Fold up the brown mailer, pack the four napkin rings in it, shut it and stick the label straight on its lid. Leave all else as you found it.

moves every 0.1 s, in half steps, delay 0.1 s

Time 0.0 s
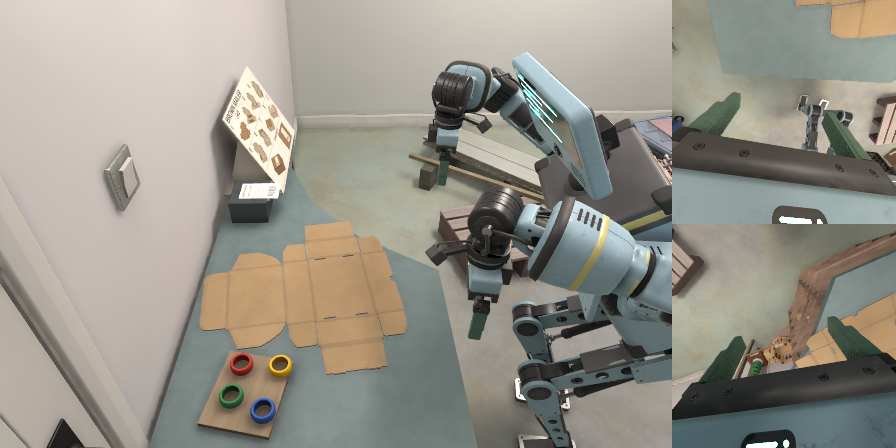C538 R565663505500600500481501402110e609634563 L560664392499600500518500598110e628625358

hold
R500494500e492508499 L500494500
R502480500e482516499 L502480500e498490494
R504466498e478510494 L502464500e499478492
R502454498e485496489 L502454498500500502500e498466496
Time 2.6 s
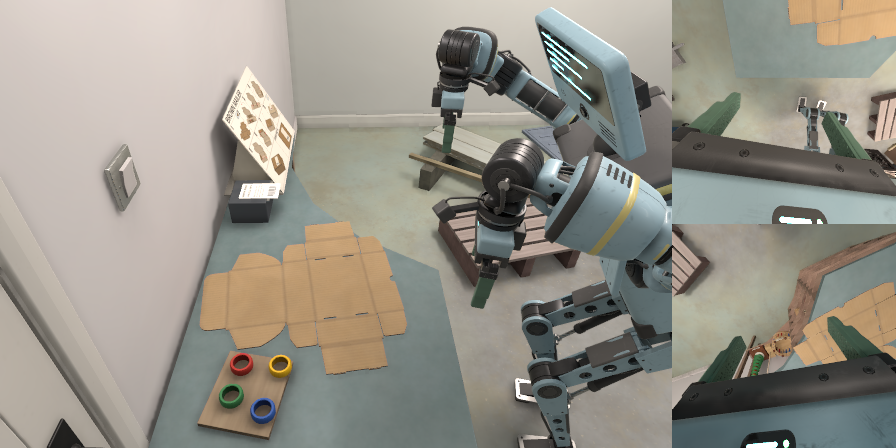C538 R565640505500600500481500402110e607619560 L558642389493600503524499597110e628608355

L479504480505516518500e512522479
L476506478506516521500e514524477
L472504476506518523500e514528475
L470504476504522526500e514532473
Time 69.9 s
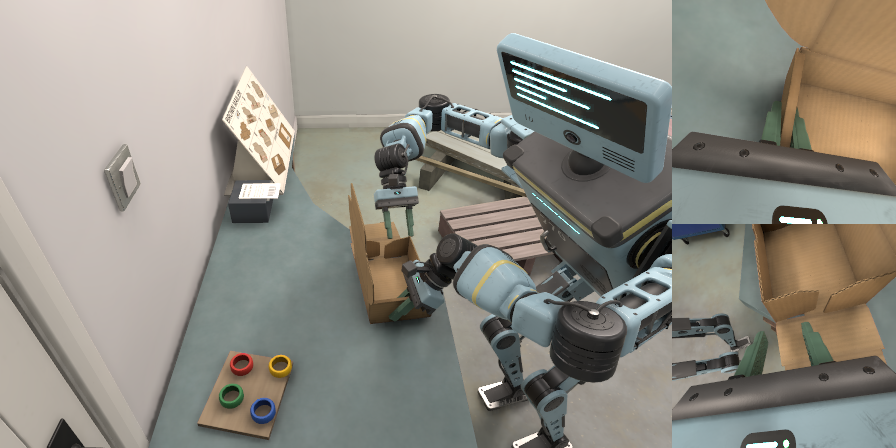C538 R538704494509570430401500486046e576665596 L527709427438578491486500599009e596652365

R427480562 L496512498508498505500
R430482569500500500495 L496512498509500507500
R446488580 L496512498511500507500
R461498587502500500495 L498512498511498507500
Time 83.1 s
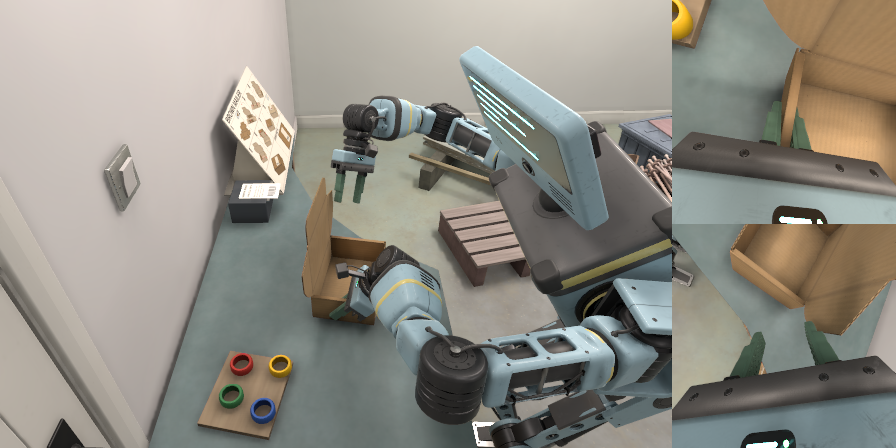C538 R504682500484585451422458453054e575659566 L494709429438578512518500598009e540651348

R471498514473516482500
R469498514473516482500
R469498514473514482500
R471496514473514482500
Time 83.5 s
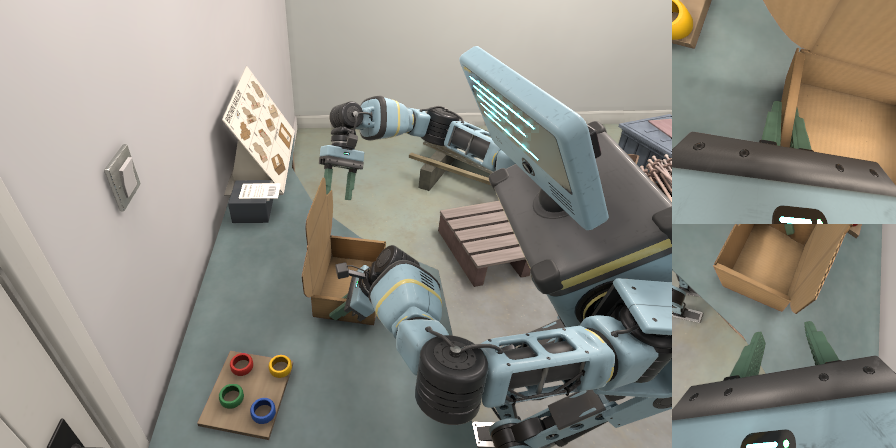C538 R498681504488576436412462471054e574661564 L494709429438578512518500598009e540651348

R471498514473516482500
R471498512473516482500
R471498512473516482500
R471498512473516482500
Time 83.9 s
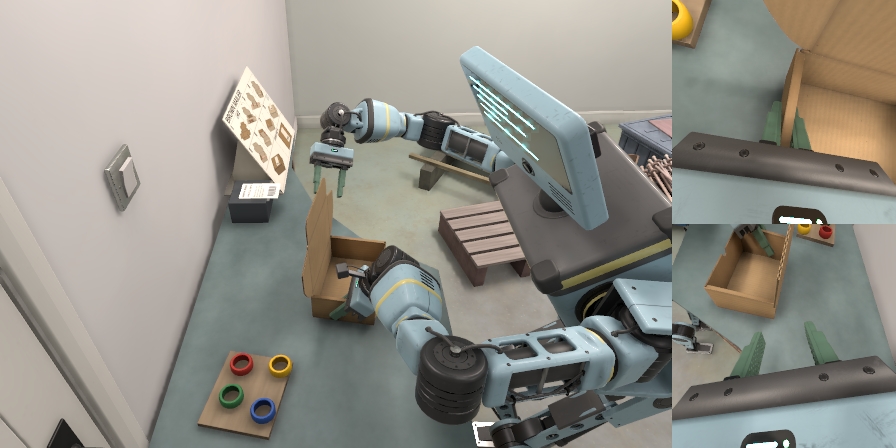C538 R491681507490563423405471489054e571664562 L494709429438578512518500598009e540651348

R472500504471516482500
R474500496471516482500
R477498484473516482500
R482498474473516482500
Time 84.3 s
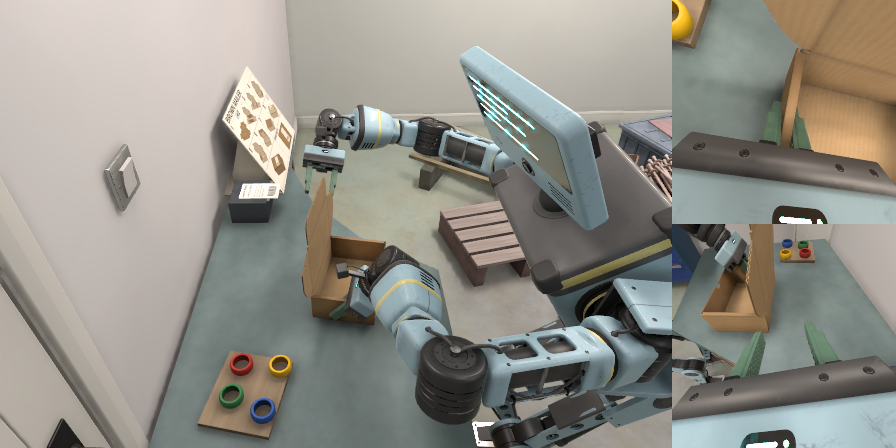C538 R485680507488547412401484505054e568668560 L494709429438578512518500598009e540651348

R487498457475514482500
R494496445479512484500e506510502
R518496451487508491500
R543498467492506495503
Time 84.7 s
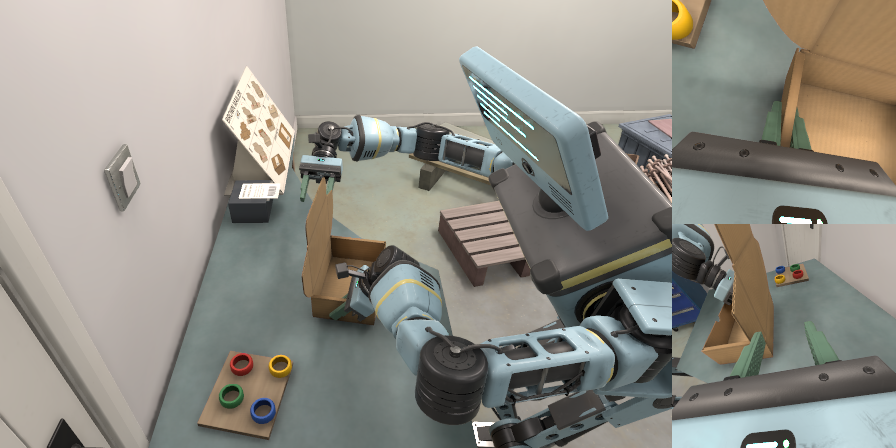C538 R484680497484533407401499517054e568671559 L494709429438578512518500598009e540651348

R560506477
R562514475498500500510
R545520459
R524520446500498500494
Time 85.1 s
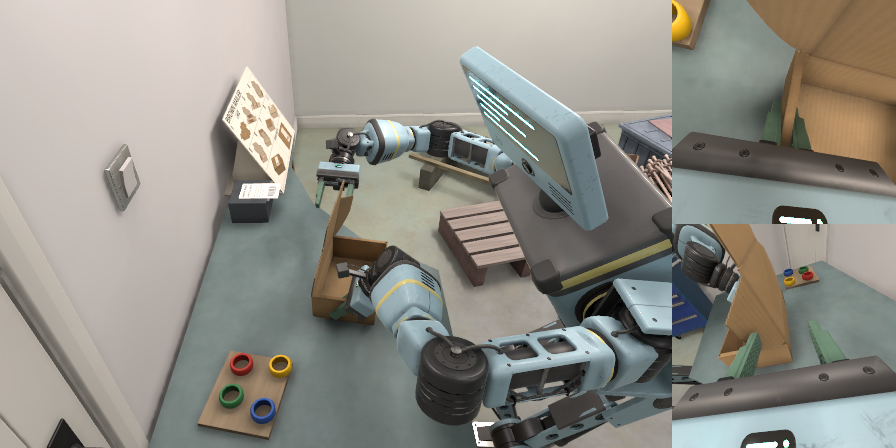C538 R496681491482531407402500519064e578673566 L494709429438577512520500598009e540651348

R499506438
R483490434502500500476
R475486440 L498504502502500504500
R474490450500500500475
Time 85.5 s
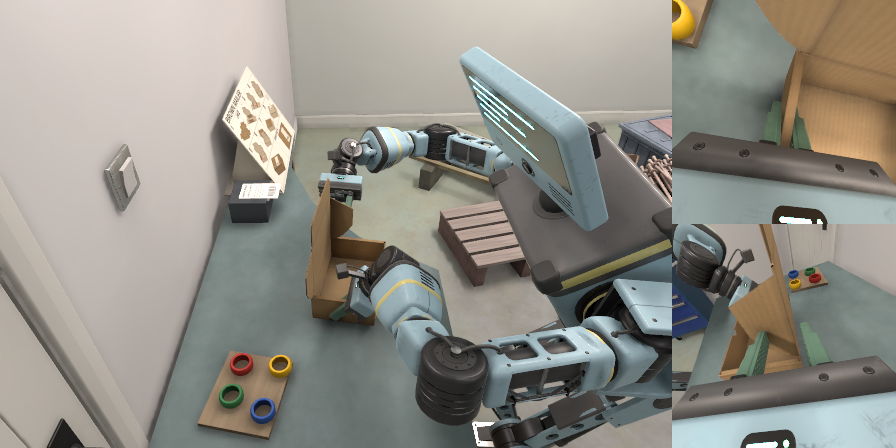C538 R496681478483531407402500518036e575674564 L494709429438578511518500598009e540651348

R477490464498492498500
R484490477498486496500
R489494489 L500504504
R494496498500498498500
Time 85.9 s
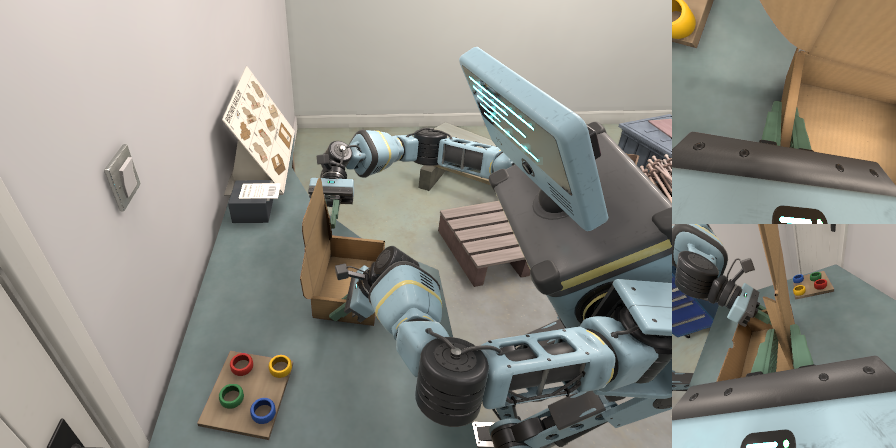C538 R491679471490531405401502512018e566674556 L494709429438578511518499598009e540651348

hold
R500500500500500500500
hold
R498502500500500500491
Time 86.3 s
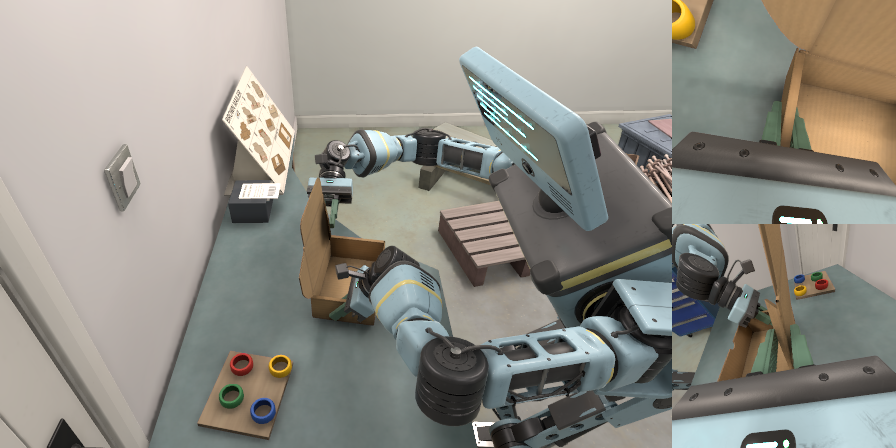C538 R491679471490531405401503511018e565674556 L494709429438578512518500598009e540651348

R498500500500500500491
R500500500500500500495
hold
hold
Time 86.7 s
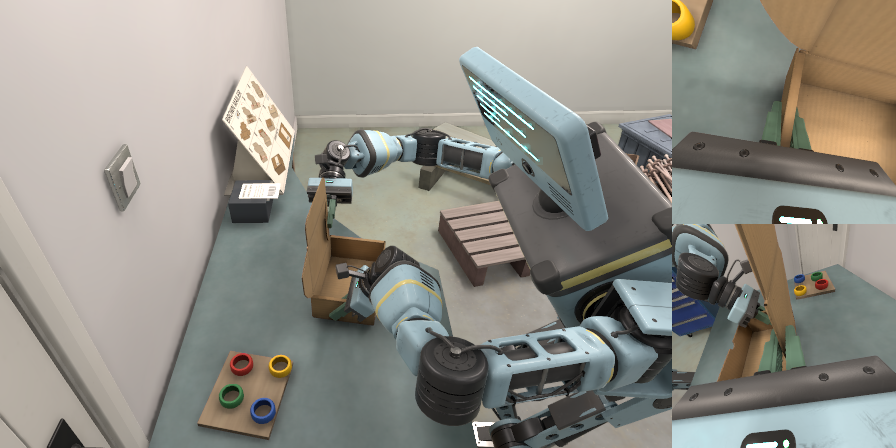C538 R491679471490531405401503511006e565674556 L494709429438577512518500598009e540651348

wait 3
L500490500500500502517
L502472498500500502530
L508446497498500494500
L515426493497502482535
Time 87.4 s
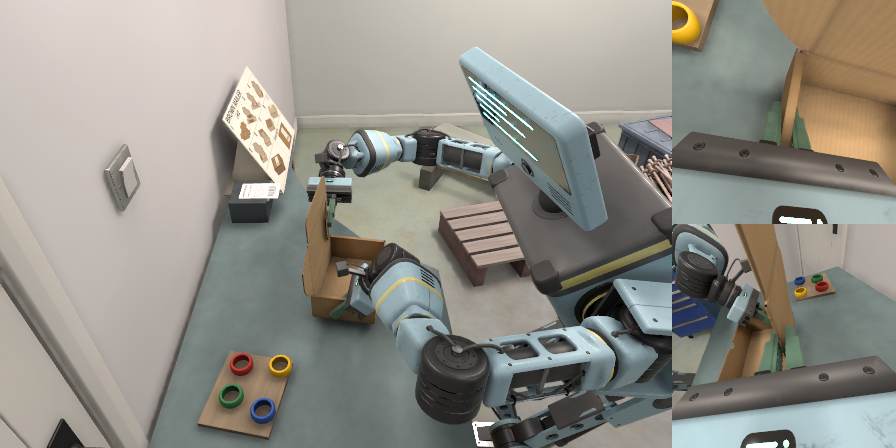C538 R491678471490529405401503511006e565674556 L494706428439579510517501598009e540650348

L515414485500502478500
L510412473506502478500
R498510500 L499440440509504483500
L483474410507502491500
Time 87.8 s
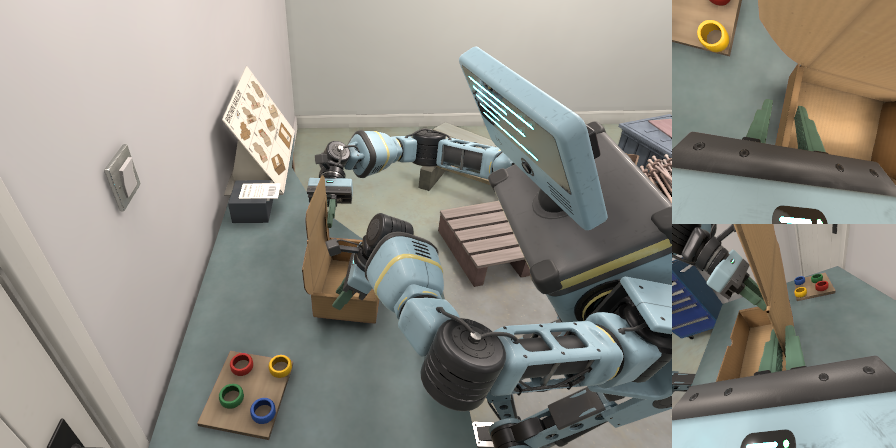C538 R491679471490529405401503511006e565675556 L497690423454589506518503598040e542640347

L470490395502500494500
L459502386495498492509
L436508399493496491500
L425506438497498492512
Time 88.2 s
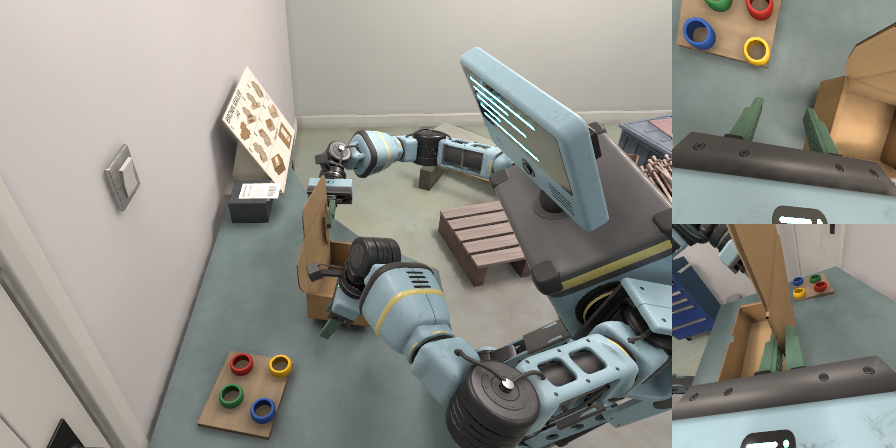C538 R491678471489530405401503512006e565674556 L488687401460591508519499598055e549642330

L411510457497500492500e486508523
Re500492502 L408512469497500492500e479506540
L441506483
L480502494
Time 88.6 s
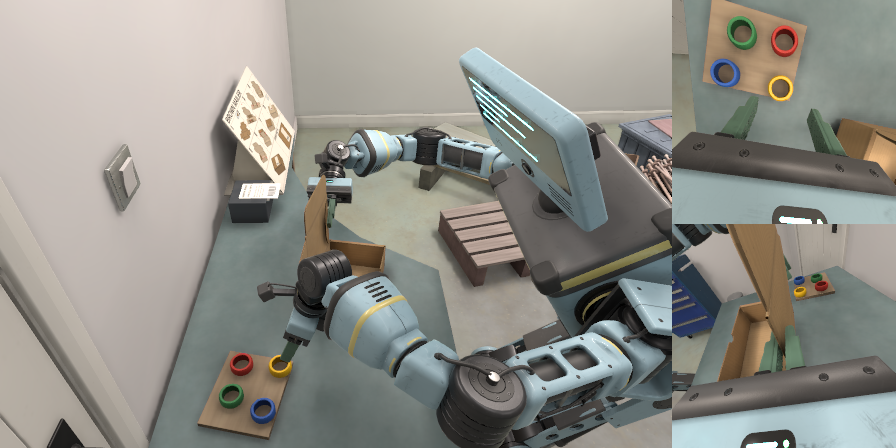C538 R491678471490530405401503511006e565673557 L471689393465593507518500598067e545644336

hold
hold
hold
hold
L498500502
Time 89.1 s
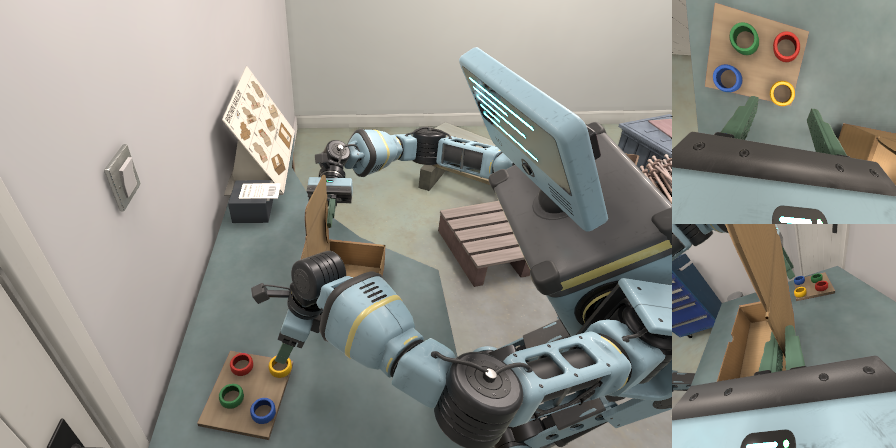C538 R491678471490530405401503511006e565673557 L471689393464593506518500598067e545644336

hold
hold
hold
L492538501
L482572501
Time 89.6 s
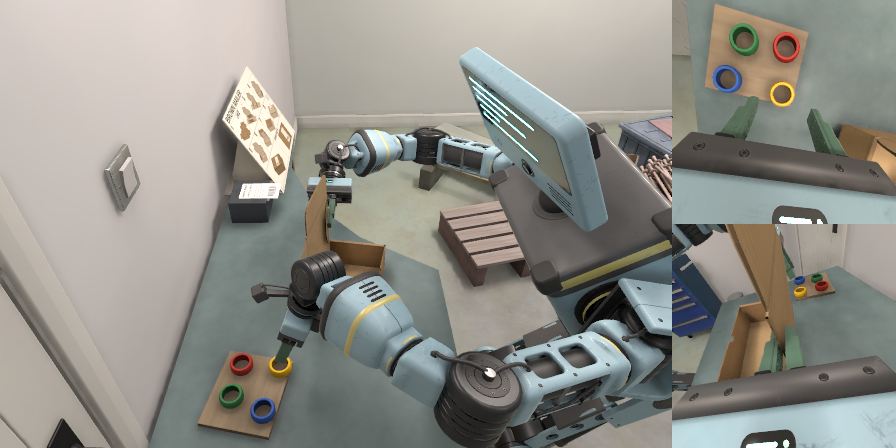C538 R491678471490530405401503511006e565673556 L471689393464593507518500598067e545646336

L480578500
L484562501
L488550503
L488540503
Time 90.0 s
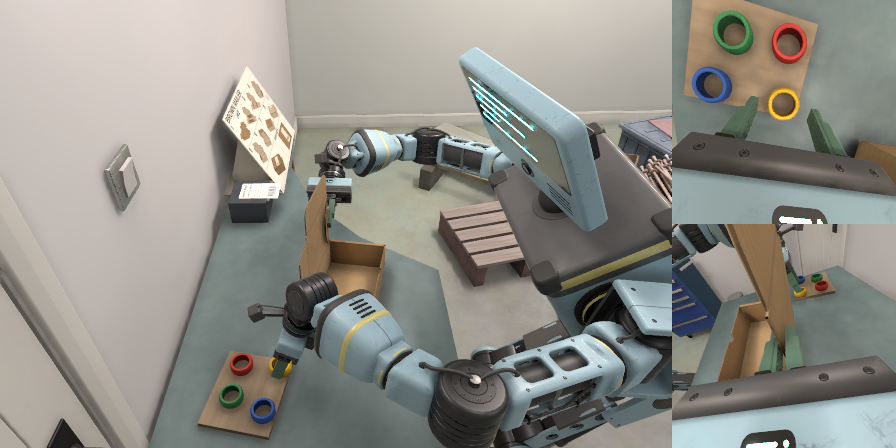C538 R491678471490530405401503511006e565673557 L467705393465593506518500598067e543653338

L494524502
hold
L500500500
L500500500500500500485
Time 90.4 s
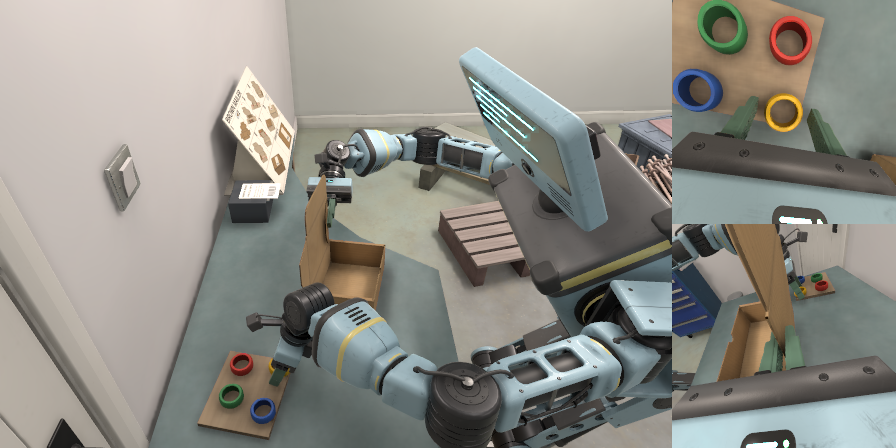C538 R491678471490530405401503511006e565673557 L466709394464593506518500598067e542654339

hold
hold
hold
L500500500500500500485
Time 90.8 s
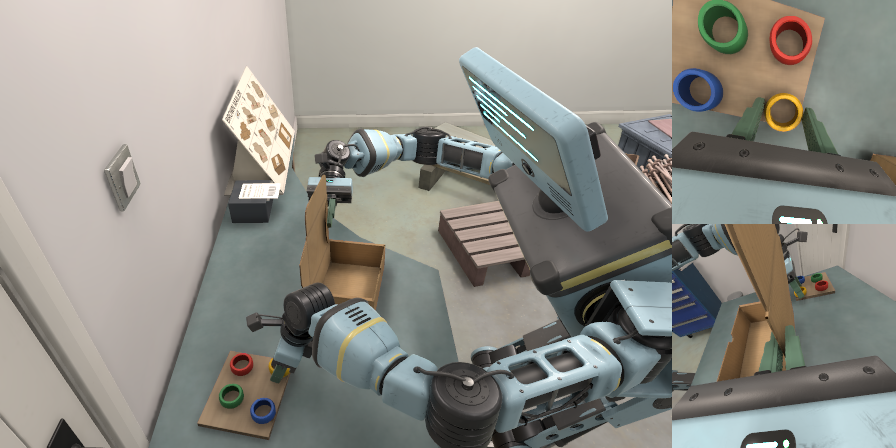C538 R491678471490530405401503511006e565673557 L466709394464593506518500598052e542654339

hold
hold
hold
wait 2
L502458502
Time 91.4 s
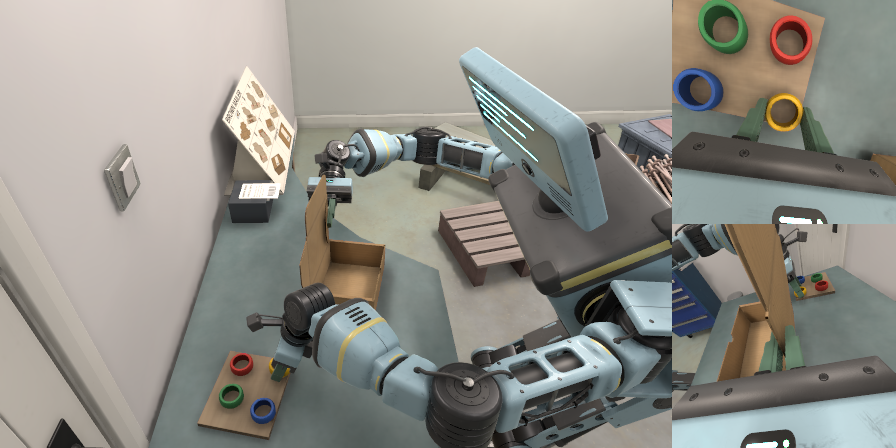C538 R491678471490530405401503511006e565673556 L466709394464593506518500598045e543654339

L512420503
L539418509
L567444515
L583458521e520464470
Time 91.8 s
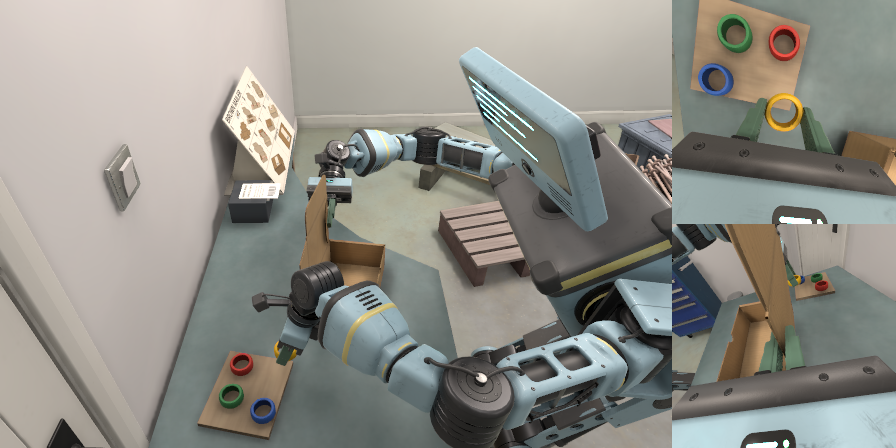C538 R491678471490530405401503511006e565673556 L474693395464593506518500598046e545647335

L588464527
L581472541
L564482557
L544490578
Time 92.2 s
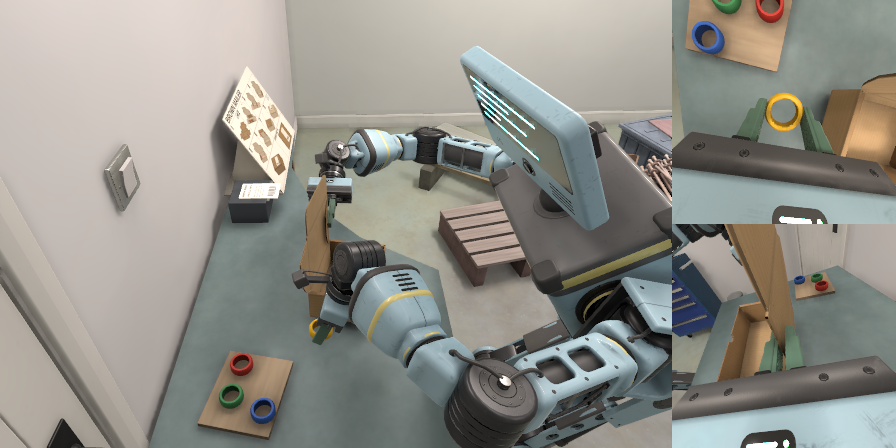C538 R491678471490530405401502511006e565673556 L491687404464593507518500598045e547641333

L529496593
L520500600
L516502604e477488584
L516502606e481490591
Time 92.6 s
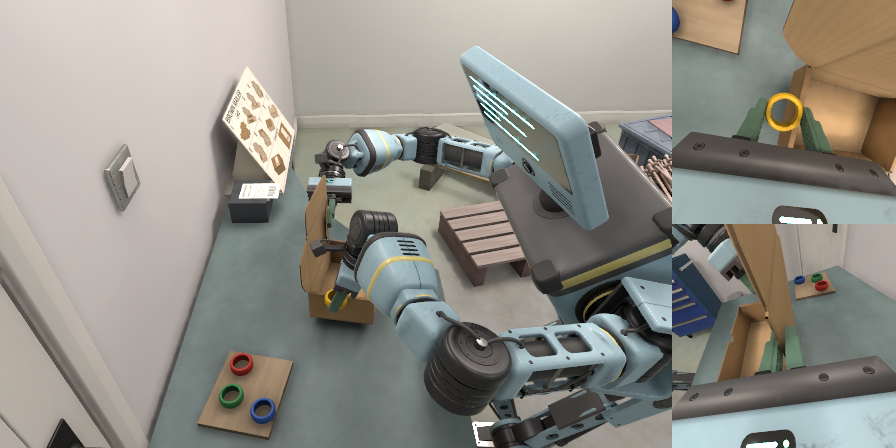C538 R491678471490530405401503511006e565673556 L497687425465593506518500598045e542639350

L518500606e487490593
L518500606
L516502604
L514506599
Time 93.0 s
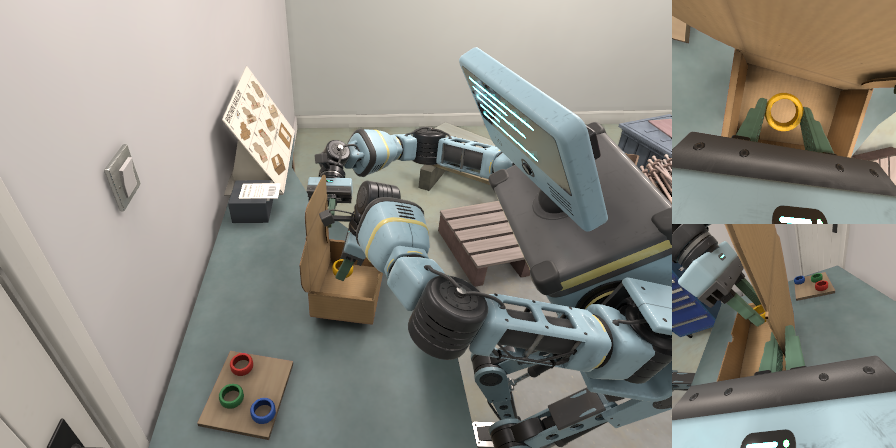C538 R491678471490530405401503511006e565673556 L500687449465593506518500598045e540637371

L511514591
L501538566
L491564541
L480580521
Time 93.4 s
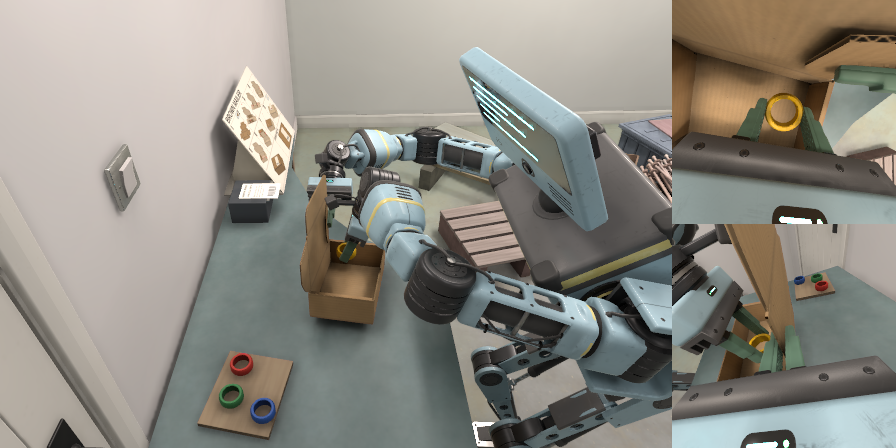C538 R491678471490530405401503511006e565673556 L501695464465593506518500598045e540642386

L479582508
L484568503
L490548501
L496524502
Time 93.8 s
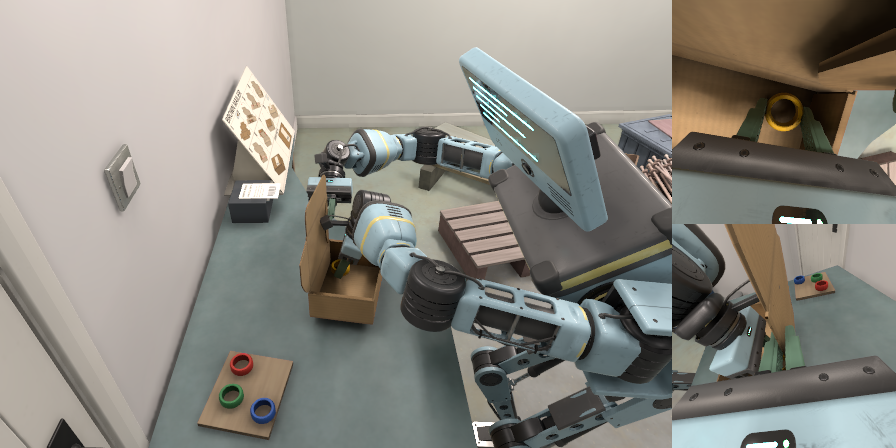C538 R491678471490530405401503511006e565673556 L497708465465593506518500598045e539650388

hold
hold
L498502502500500500500
hold
hold
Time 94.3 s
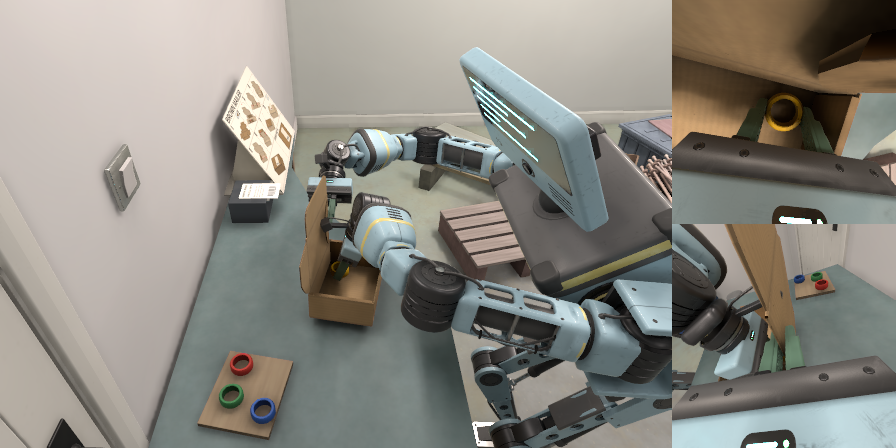C538 R491679471490531406401503511006e565673556 L497709465464593506518501598045e539651389

hold
L500500500
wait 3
L498500500500500500512
hold
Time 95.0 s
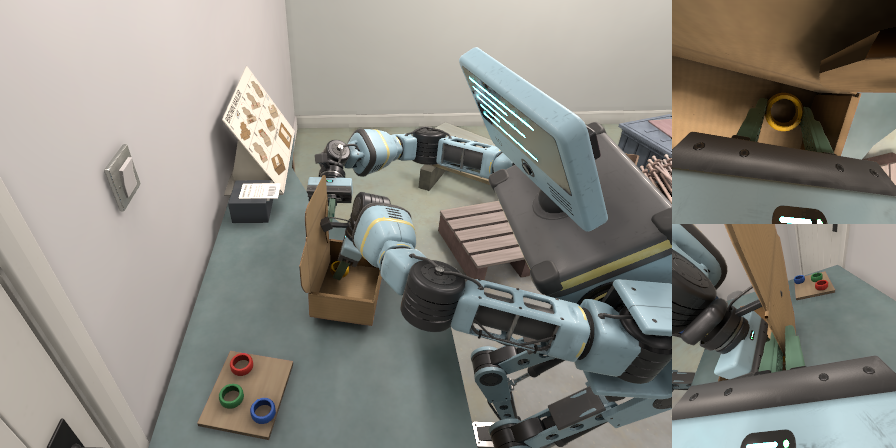C538 R491679471490531405401503511006e565673557 L497709465464593506518500598045e539651389

hold
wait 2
L502496500500500498500
L506486498
L510462497
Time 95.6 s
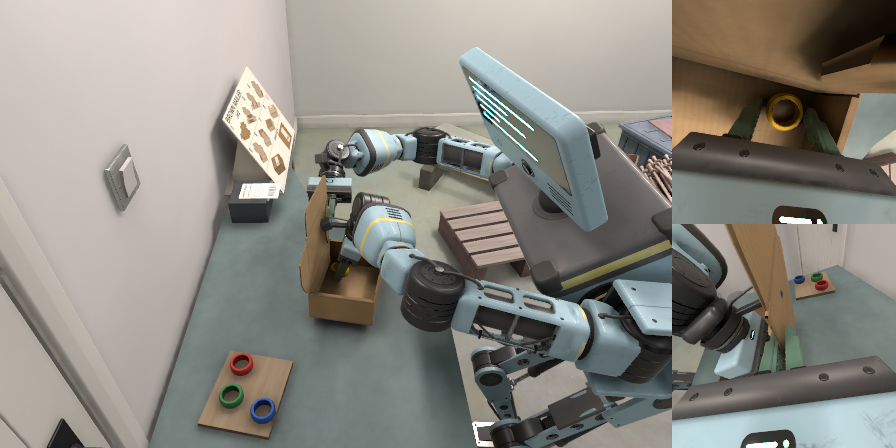C538 R491679471490531405401503511006e565673557 L497708465465593506519500598057e539650388

L516434495
L519418489
L518418479
L508440454
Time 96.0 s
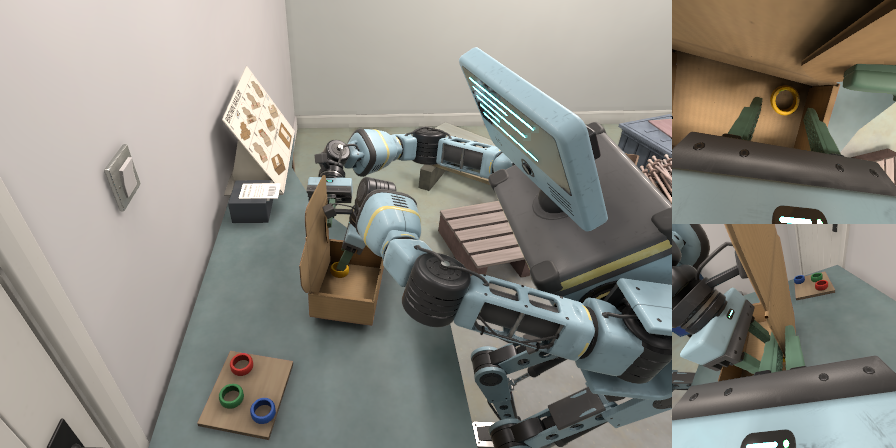C538 R491679471490531405401503511006e565673557 L501696464464593507519500598057e540643386

L496468427500498500500
L485488407
L484496398500498498500
L482500396
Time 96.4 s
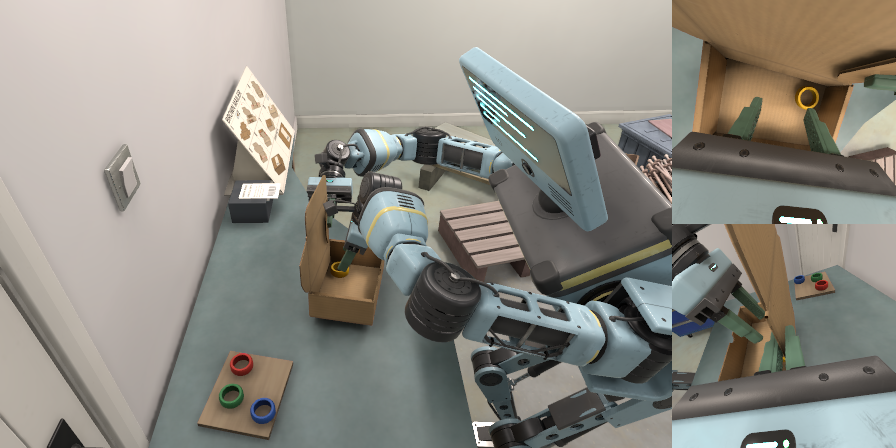C538 R491679471490531405401503511006e565673557 L500687449464593507518500598057e539638371

L482500396498498500500
L482500394498496500500
L482498394e521502413
L482500396e527502414
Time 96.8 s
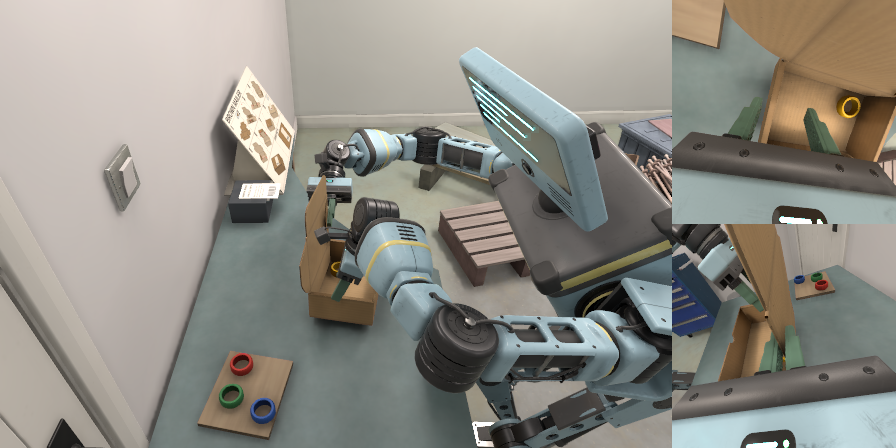C538 R491679471490531405401503511006e565673557 L497687426464593506516500599057e541639351

L480500398500498500503e528504422
L472500401
L461502407500496500504
L451504412
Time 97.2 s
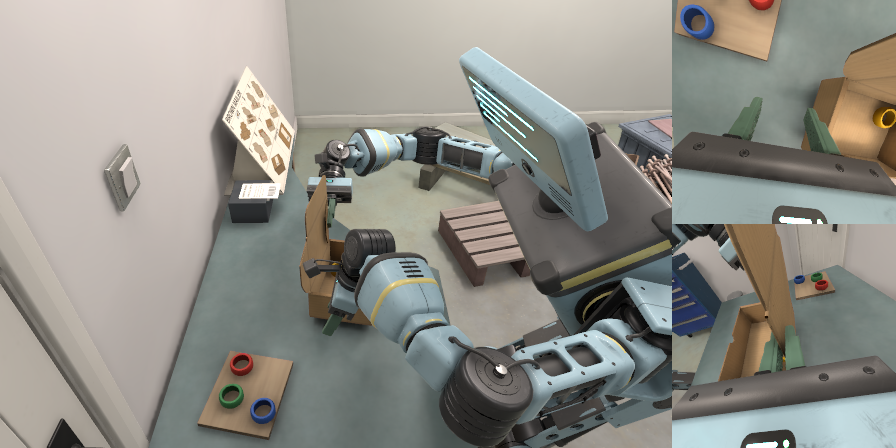C538 R491679471490531405401503511006e565673557 L491687401464593505514500599057e549641330

L438506417498496500503
L432506420
L430506422500496500500
L430506420
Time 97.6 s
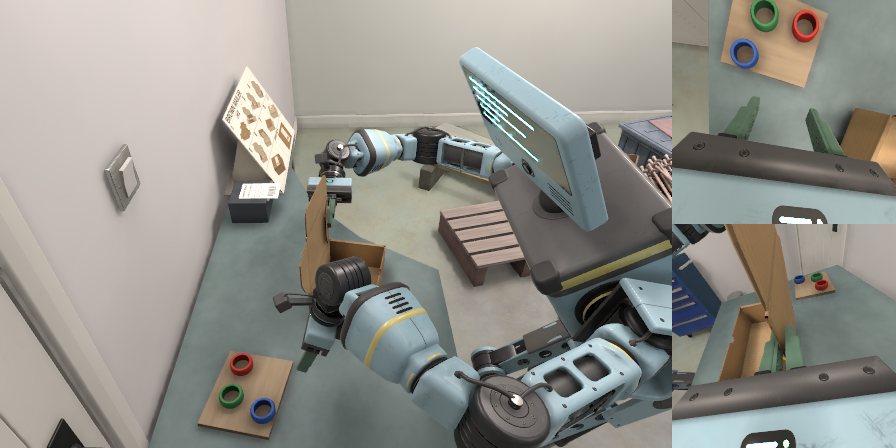C538 R491679471490531405401503511006e565673557 L480688385464593504512500599063e550644326

L430506420500496500500
L448504442
L478502476500500500503
hold
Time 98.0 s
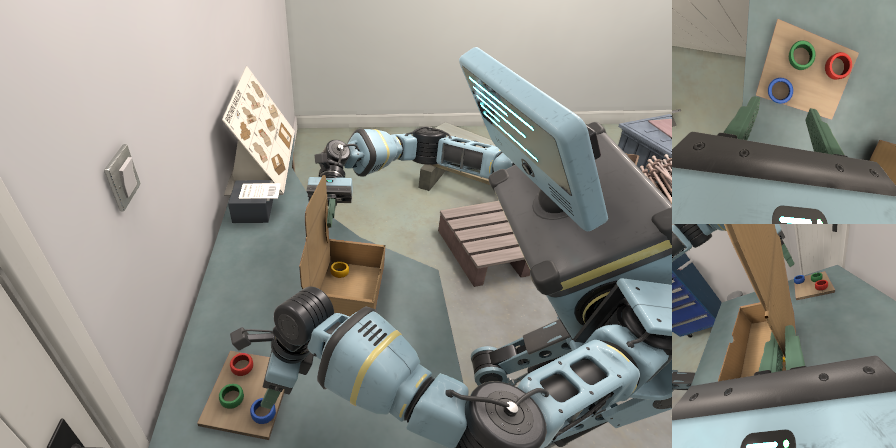C538 R491679471490531405401503511006e565673557 L465689368465594504510500600063e550647326

hold
hold
hold
L490538503
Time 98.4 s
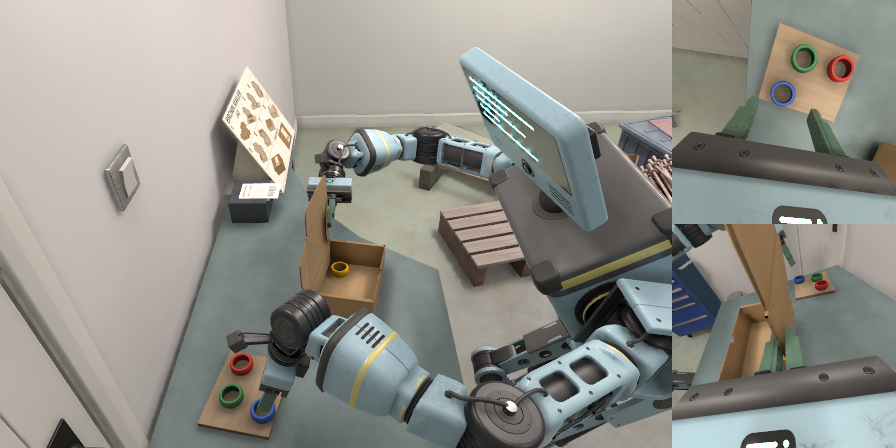C538 R491679471490531405401503511006e565673557 L465689368465593504510500599066e550647326

L482572503e489528509
L482578503e489528511
L484560503
L486548501
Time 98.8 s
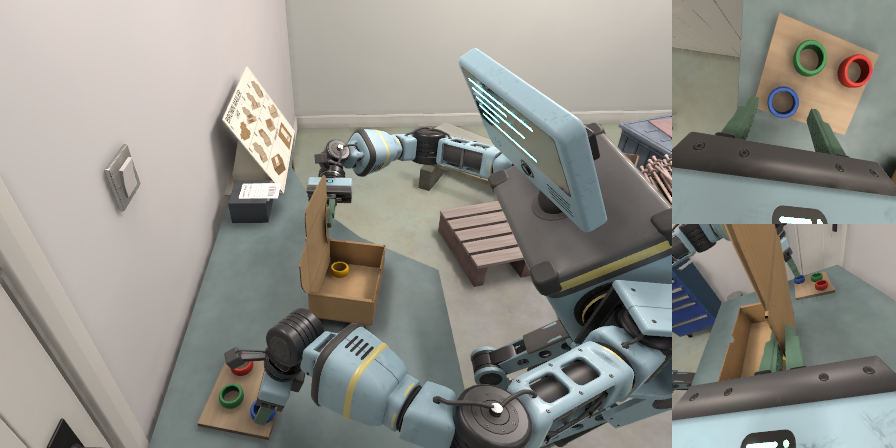C538 R491679471490531405401503511006e565673557 L461703369465593504510500600066e547653328

L490542501
L494522502
L498508502
hold
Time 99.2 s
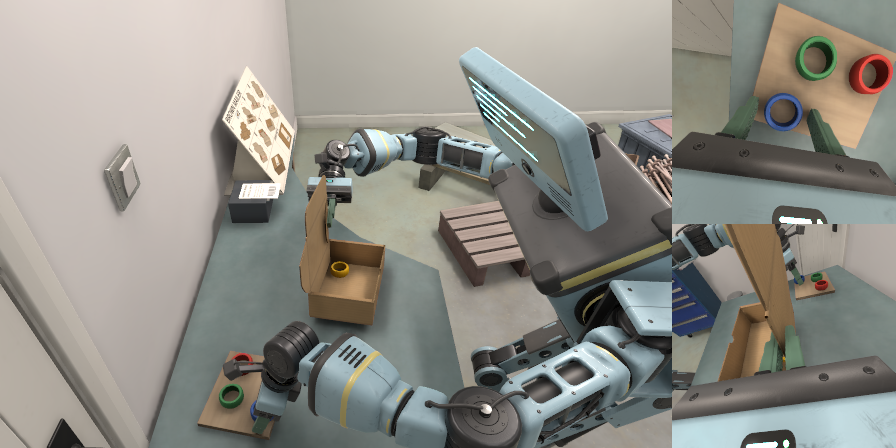C538 R491679471490531405401503511006e565673557 L460709369465593504510500599066e547656330

L500500500500500500485
hold
hold
hold
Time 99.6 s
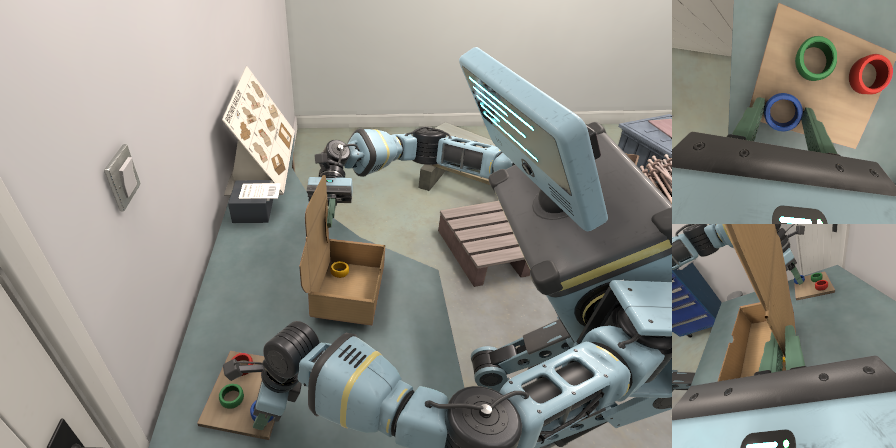C538 R491679471490531405401503511006e565673557 L460709369465593504510500600051e547656330

L500500500500500500486
hold
hold
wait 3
L502460504
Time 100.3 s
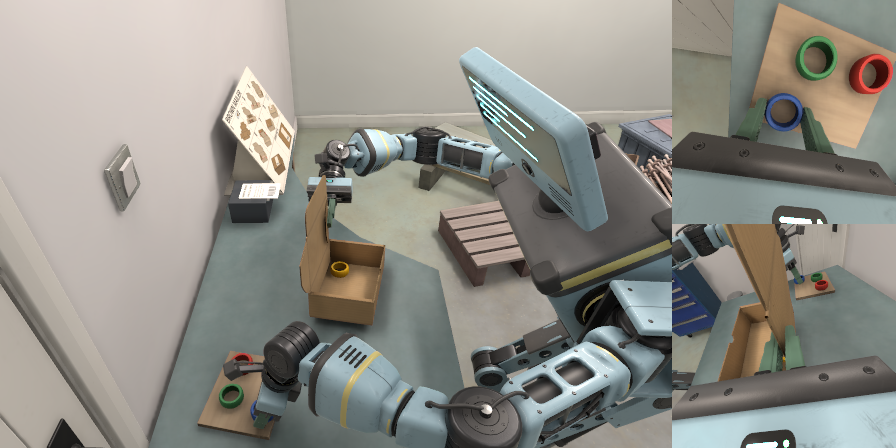C538 R491679471490531405401503511006e565673557 L460709369464593504510500600046e547656330

L507422509
L528426528
L550454548498502500500
L563468561
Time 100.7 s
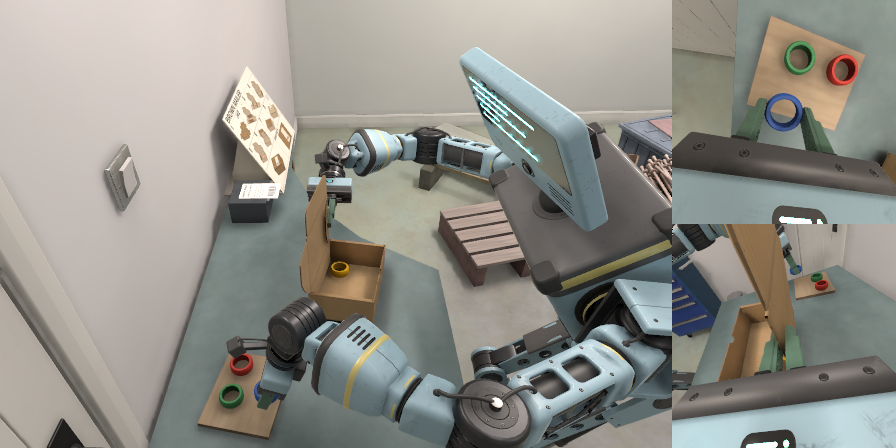C538 R491679471490531405401503511006e565673557 L465696373464593504510500599046e548650329

L571474566500502500500
L573478568e508476495
L571478570500504498500e502476506
L568482574500504498500e495478518
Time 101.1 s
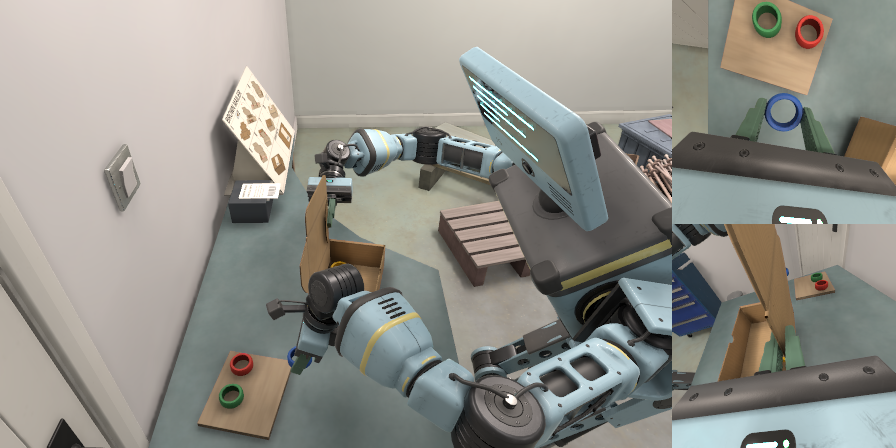C538 R491679471490531405401503511006e565673557 L482689390464593504512500599046e549644328

L562484575500504498500
L550488582
L537492591500502500500
L524498598500504500500
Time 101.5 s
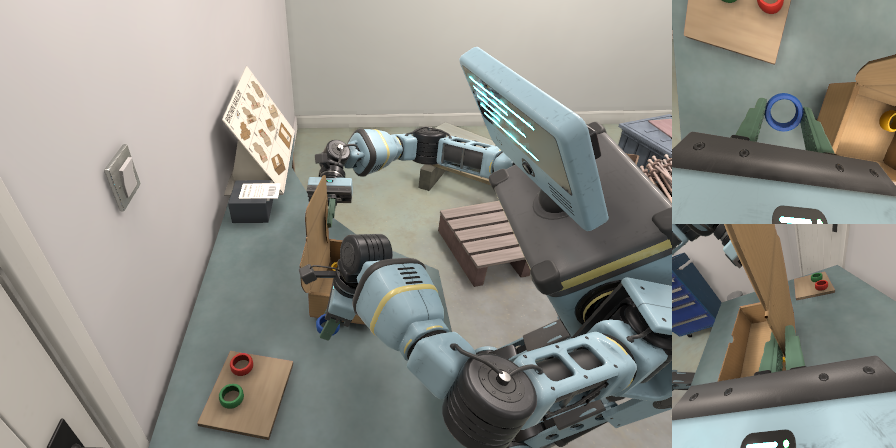C538 R491679471490531405401503511006e565673557 L493687405465593505514500599046e547641333

L516500602
L514502601502502500500e478490580
L514502601502504500500
L513506595
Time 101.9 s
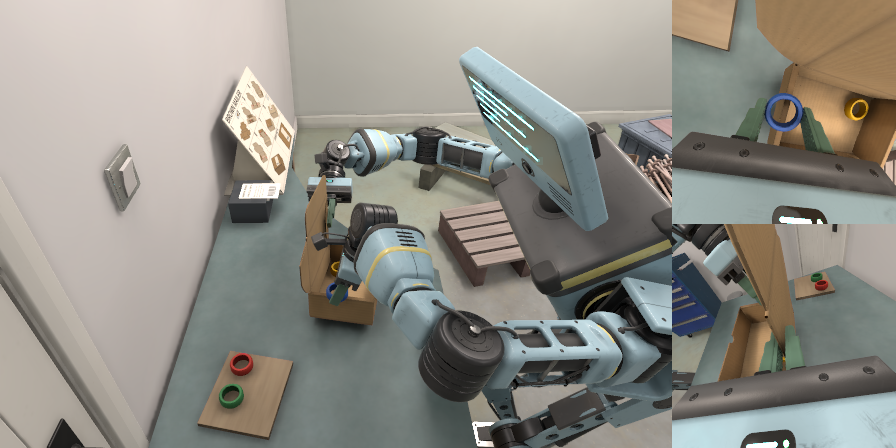C538 R491679471490531405401503511006e565673557 L497687427465593506516500599046e542639349

L509518587500502500500
L499542564
L489564539
L482578519
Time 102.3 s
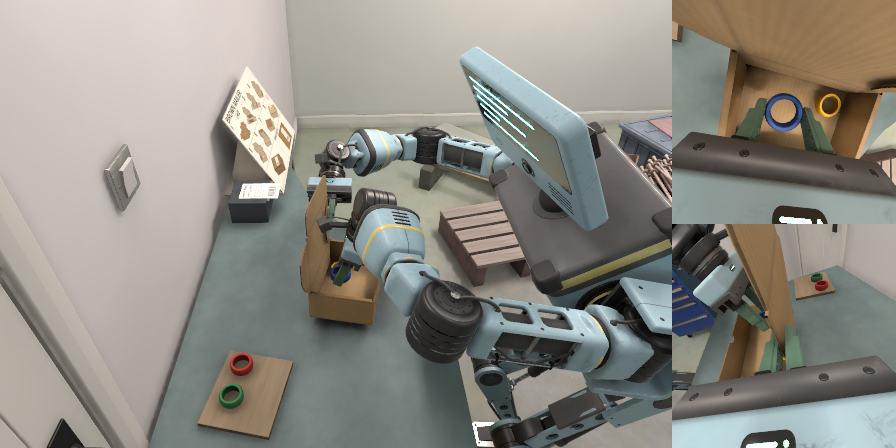C538 R491679471490531405401503511006e565673556 L498693444465593506518500598046e539641366

L481578509
L484566503
L490548501
L496526500
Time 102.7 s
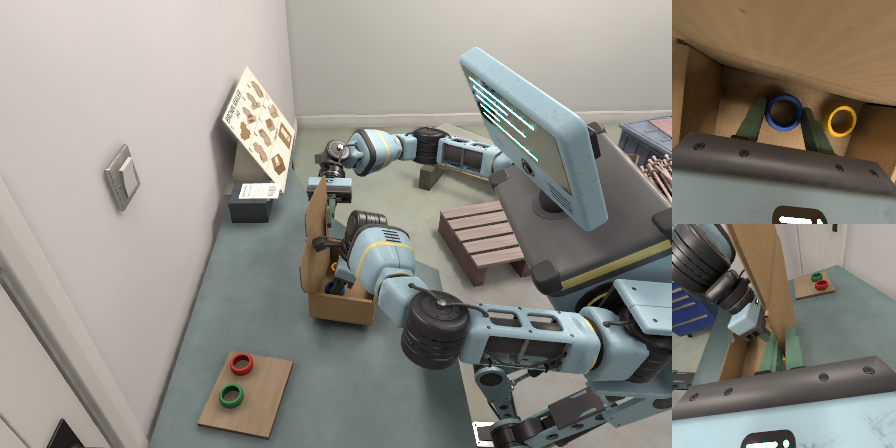C538 R491679471490531406401503511006e565673556 L494708446464593507518500598046e537650370

hold
hold
hold
L500500500500500500500
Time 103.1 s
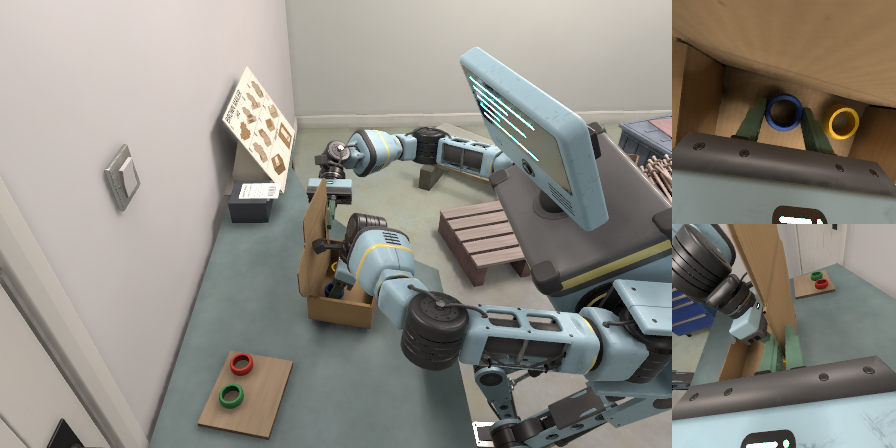C538 R491679470490532406401503512006e565673556 L494709447464593507518500598046e537651370

hold
L500498502
hold
L500500500500500500510
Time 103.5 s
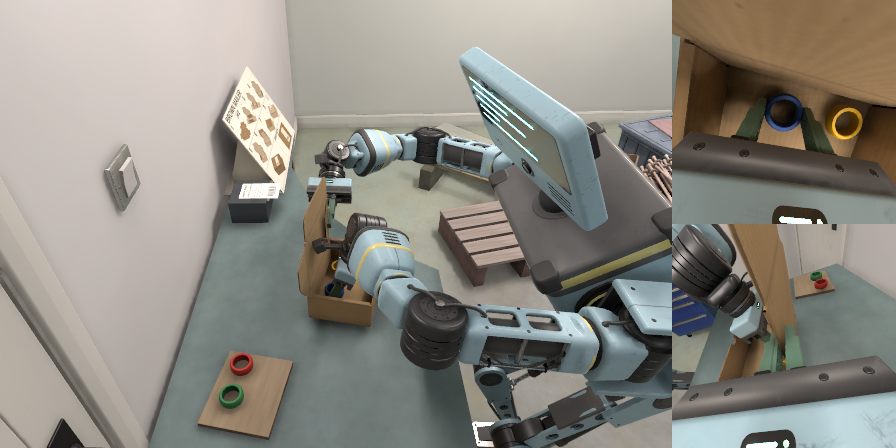C538 R491679471490531406401503511006e565673557 L494709447464593507518500598046e537651370

hold
hold
hold
hold
L500496496
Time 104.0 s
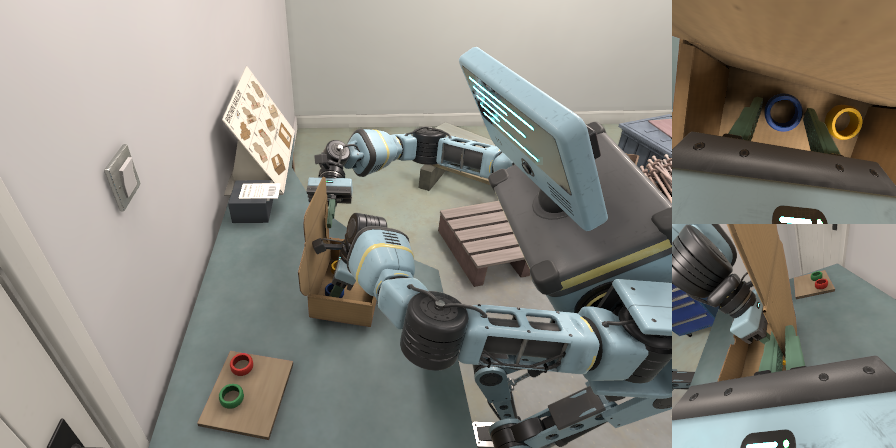C538 R491679471490531406401503511006e565673557 L494709447464593507518500598056e537651370

L502490494500500498500
L509466493
L514438495
L519422493
